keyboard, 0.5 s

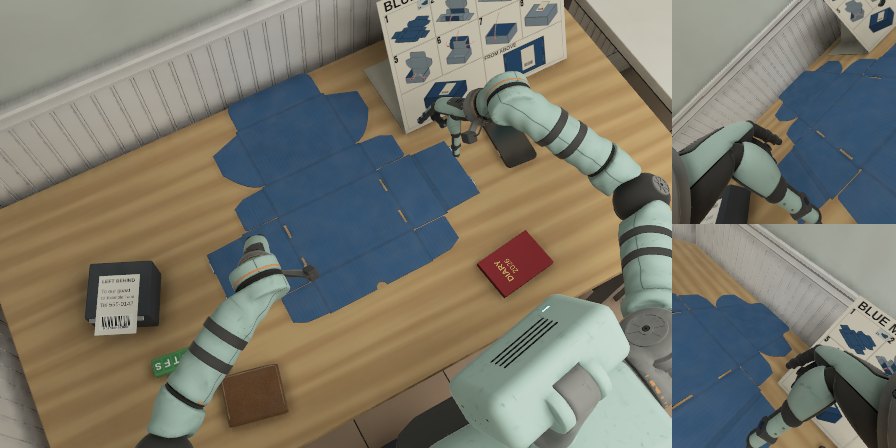R 176 1175 706, -15 97 -19, -63 6 78, 61, tips 13 -11 103, 13 89 104, 5 37 62. L -139 1169 442, 11 99 1, 40 -3 -92, 61, tips 13 11 103, 13 -89 104, 5 -37 62. Base. Camera 1323, -2 91 41, 100 2 0

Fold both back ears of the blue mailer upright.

R> a16 f60 w29 L> a63 f53 w76 i1 e5 l6
